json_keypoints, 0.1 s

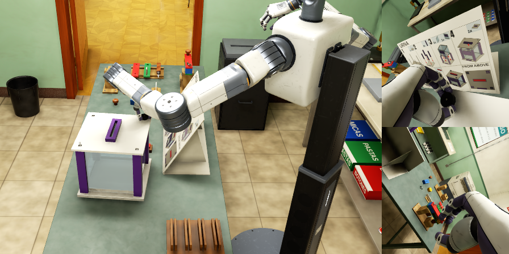R 429 -380 424, 42 -10 -90, 52 84 15, 22, tips 15 28 124, 24 65 125, 6 66 125, -10 41 66, -21 39 59. L 473 375 239, 0 -1 -100, 18 98 -1, 20, tips 16 -29 124, 24 -63 125, 6 -63 125, -10 -43 57, -22 -42 52. Base. Camera -586 1364 1134, 54 -64 -54, -75 -66 5
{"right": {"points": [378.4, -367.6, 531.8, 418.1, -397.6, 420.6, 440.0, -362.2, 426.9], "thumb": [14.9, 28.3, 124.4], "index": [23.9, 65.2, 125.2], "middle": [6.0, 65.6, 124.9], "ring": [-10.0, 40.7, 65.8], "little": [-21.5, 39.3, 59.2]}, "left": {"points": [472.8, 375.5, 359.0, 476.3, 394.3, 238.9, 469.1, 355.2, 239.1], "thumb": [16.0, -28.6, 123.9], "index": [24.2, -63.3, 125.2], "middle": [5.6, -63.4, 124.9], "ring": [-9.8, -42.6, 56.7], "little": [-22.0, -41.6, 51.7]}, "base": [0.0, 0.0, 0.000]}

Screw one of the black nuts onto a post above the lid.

{"right": {"points": [378.0, -367.9, 531.9, 417.7, -398.0, 420.6, 439.7, -362.4, 426.9], "thumb": [14.6, 27.5, 124.6], "index": [23.9, 65.1, 125.2], "middle": [5.9, 66.3, 124.9], "ring": [-10.0, 40.6, 65.3], "little": [-21.2, 39.3, 59.2]}, "left": {"points": [471.9, 374.0, 359.0, 476.3, 385.3, 239.0, 467.0, 362.4, 239.1], "thumb": [15.4, -59.6, 110.9], "index": [21.4, -46.7, 119.2], "middle": [5.7, -48.9, 118.5], "ring": [-10.3, -43.1, 56.2], "little": [-21.9, -41.5, 50.6]}, "base": [-0.1, 0.0, 0.000]}
